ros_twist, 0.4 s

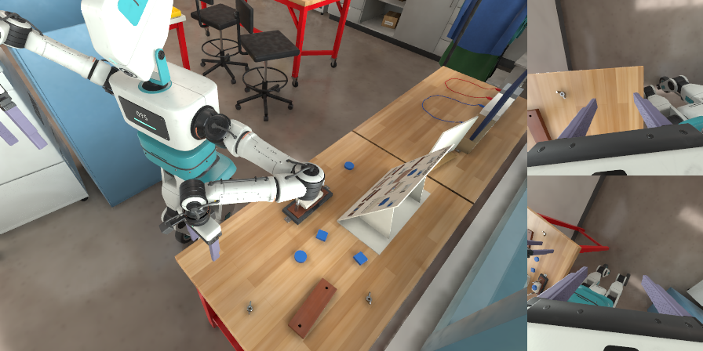R 420 -153 394, -3 26 -97, 19 -95 -26, 128. L 305 354 144, 0 0 -100, -18 -98 0, 86. Base. Camera 573 700 948, -57 -33 -75, -54 84 4

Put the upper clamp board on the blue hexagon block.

right_twist: {linear: {x: 0.000, y: 0.000, z: 0.000}, angular: {x: 0.00, y: 0.00, z: 0.00}}
right_gripper: {position: 0.128}
left_twist: {linear: {x: 0.000, y: 0.000, z: 0.000}, angular: {x: 0.00, y: 0.00, z: 0.00}}
left_gripper: {position: 0.086}
cmd_vel: {linear: {x: 0.094, y: 0.009}, angular: {z: 0.547}}
